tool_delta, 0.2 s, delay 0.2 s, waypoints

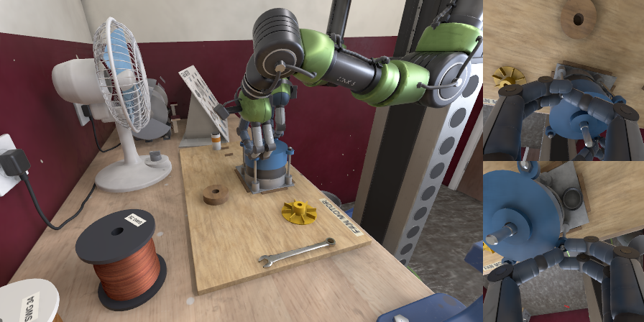R 87 214 575, -1 100 -6, -2 6 100, 0, tips 0 -8 128, 12 10 131, -12 1 127. L 18 215 462, -2 100 4, -44 -5 90, 0, tips 0 8 128, 12 1 127, -12 -10 131. Base. Camera 322, -2 44 90, 100 3 0

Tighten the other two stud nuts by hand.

R500501501500501512500t500513491i500486490m500496497 L499499501500499512500t500481485i500508494m500521486 B500500500
